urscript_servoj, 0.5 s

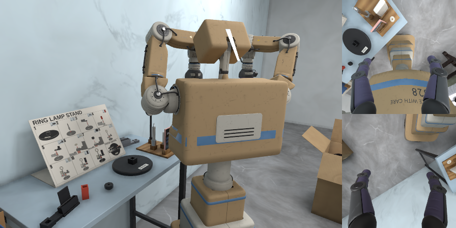R joints -21 146 46 101 -84 50 48, 353 -339 328, 0 1 -100, 0 100 1, 126, tips 0 -74 146, 0 74 147. L joints 150 -5 -101 92 -69 57 -78, 284 15 328, 0 0 -100, 0 -100 0, 126, tips 0 75 146, 0 -74 147. Torso joints 426. Base. Camera -829 496 555, 92 -30 -25, -31 -95 3
servoj([-0.3730, 2.5540, 0.7949, 1.7576, -1.4626, 0.8647, 0.8422]) # right
rq_move(0) # right
set_thumb([0.000, -0.074, 0.146]) # right
set_index([0.000, 0.074, 0.147]) # right
servoj([2.6201, -0.0873, -1.7551, 1.6018, -1.2069, 0.9883, -1.3572]) # left
rq_move(0) # left
set_thumb([0.000, 0.075, 0.146]) # left
set_index([0.000, -0.074, 0.147]) # left
set_torso([0.426])
set_base([0.000, 0.000, 0.0000])

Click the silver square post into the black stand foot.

servoj([-0.3739, 2.5564, 0.7958, 1.7573, -1.4626, 0.8652, 0.8436]) # right
servoj([2.6193, -0.0842, -1.7541, 1.6050, -1.2066, 0.9863, -1.3561]) # left
set_base([0.018, -0.014, -0.0341])
